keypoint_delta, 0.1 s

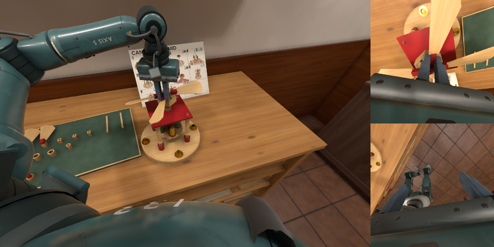R 402 21 138, 0 100 0, 92 0 -39, 110. L -73 296 413, 2 100 7, -99 1 15, 11. Base. Head 23 46. Camera 556, 0 72 70, 100 0 0

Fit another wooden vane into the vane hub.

R500500500 L500500500485500502515500498 E499500
